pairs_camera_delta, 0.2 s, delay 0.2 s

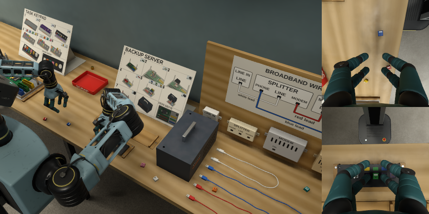R -256 148 1347, -20 89 41, -83 -38 41, 23, tips 19 -19 131, 19 19 131, -19 20 131, -19 -20 131. L -505 -4 1445, 0 73 69, -55 58 -61, 29, tips 19 22 131, 19 -23 131, -19 -22 131, -19 22 131. Base. Camera 1872, 0 -73 -69

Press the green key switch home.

R: position x=+0 y=-6 z=-6 grip=+1 thumb thumb_x=+0 thumb_y=+0 thumb_z=+0 index index_x=+0 index_y=+0 index_z=+0 middle middle_x=+0 middle_y=+0 middle_z=+0 ring ring_x=+0 ring_y=+0 ring_z=+0 | L: position x=+0 y=+0 z=+0 rotation rx=+0.0 ry=+0.0 rz=+0.0 grip=-1 thumb thumb_x=-1 thumb_y=+0 thumb_z=+0 index index_x=+0 index_y=+0 index_z=+0 middle middle_x=+0 middle_y=+0 middle_z=+0 ring ring_x=+0 ring_y=+0 ring_z=+0 | base forward=+0 left=+0 turn_left=+0.0
